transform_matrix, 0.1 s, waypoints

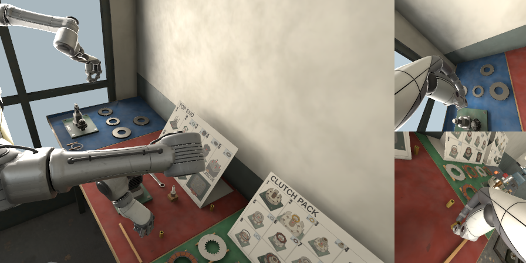R 417 -219 894, 0 0 -100, 48 -87 0, 0, tips 17 39 134, 18 63 135, 7 47 74, -11 43 65. L 504 439 1169, 0 0 -100, -87 -50 0, 0, tips 19 -45 122, 20 -58 124, 7 -47 74, -11 -45 65. Base. Camera 155 -748 1757, 53 62 -58, 80 -59 11
right matrix: 0.875 0.484 -0.003 0.417 0.484 -0.875 0.003 -0.219 -0.001 -0.004 -1.000 0.894; gripper: 0.000; thumb: 0.017 0.039 0.134; index: 0.018 0.063 0.135; middle: 0.007 0.047 0.074; ring: -0.011 0.043 0.065
left matrix: 0.501 -0.865 0.003 0.504 -0.865 -0.501 -0.002 0.439 0.003 -0.001 -1.000 1.169; gripper: 0.000; thumb: 0.019 -0.045 0.122; index: 0.020 -0.058 0.124; middle: 0.007 -0.047 0.074; ring: -0.011 -0.045 0.065
base: 0.000 0.000 0.000

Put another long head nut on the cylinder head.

right matrix: 0.878 0.480 0.004 0.417 0.480 -0.878 0.006 -0.219 0.006 -0.003 -1.000 0.908; thumb: 0.017 0.051 0.130; index: 0.019 0.052 0.131; middle: 0.007 0.047 0.069; ring: -0.011 0.045 0.061
left thumb: 0.019 -0.046 0.121; index: 0.020 -0.055 0.123; ring: -0.011 -0.044 0.066
base: 0.000 0.000 0.001
